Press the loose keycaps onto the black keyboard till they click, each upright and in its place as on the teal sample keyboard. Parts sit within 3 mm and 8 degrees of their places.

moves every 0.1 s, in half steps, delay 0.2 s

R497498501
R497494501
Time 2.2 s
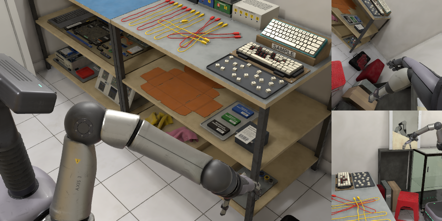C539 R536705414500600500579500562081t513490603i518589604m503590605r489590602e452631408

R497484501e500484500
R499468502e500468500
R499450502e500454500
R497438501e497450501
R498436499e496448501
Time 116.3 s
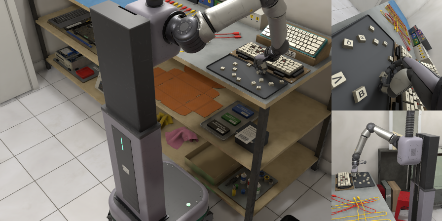C539 R591742616500600500463500593005t515526590i515550591m506537558r492534553e576634570

hold
Rm500500498r500500498
R497496501
R497490501
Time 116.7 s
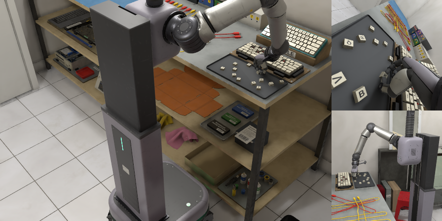C539 R591742616500600500463500593005t514526590i515550592m506537555r492534550e576634571

R497476501m500501498r500501499
R499462502502502501500e488474491
R508448507502516501500e483464488
R520444516500536500500e480460484
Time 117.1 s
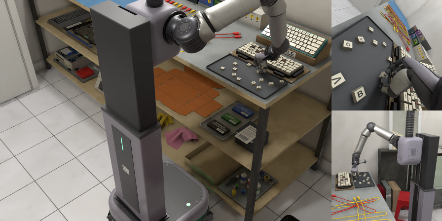C539 R591740616500600500463500593006t514526590i515550592m506537553r492534548e575633571

R533458527500562500500r500501499e485472482
R542478536500580500500e498492476
R549494541500592500500e513516458
R550500544500596500500
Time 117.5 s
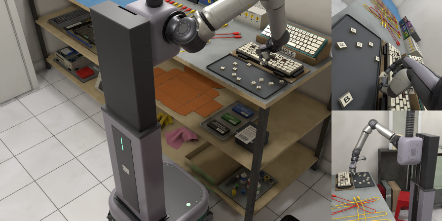C539 R595732619500600500488500599006t514526590i515550592m506538552r492535548e572626568

R549502541497596501500e545592399
R551496535499594502500e541598423
R552492532501586498500e527572473
R545494529501572496500e516544510
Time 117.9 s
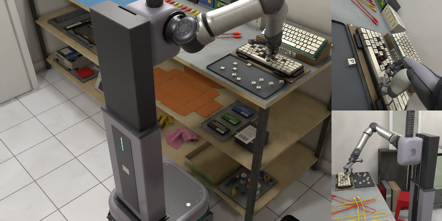C539 R603732627499600499544501590006t514526590i515550592m506538552r492536547e577634557

R528502523501550498500
R514506514501530498500
R504508506500514500500
hold
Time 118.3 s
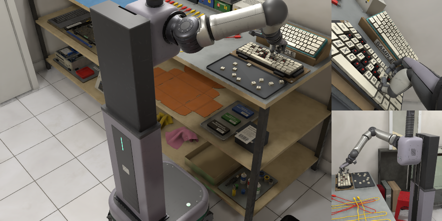C539 R611732631499600500576500565006t514526590i515550592m506538552r492536547e580644555

hold
hold
R498508499499504497500
R498514499499506497500
R498518499
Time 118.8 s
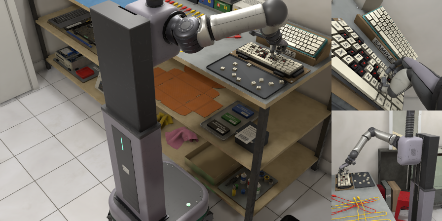C539 R611733632499600500579500562006t514526590i515550592m506538552r492536547e581645557

R497514501
R497510501
R497504501t501505498i501495498
Rt500502499i500498499
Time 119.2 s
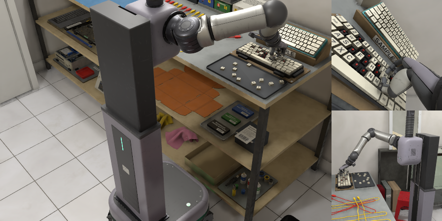C539 R611736632500600500580500559006t514526590i515550592m506538552r492536547e581647558

Rt500499500i500501500
Rt500498500i500502500
Rt500497500i500503500
hold
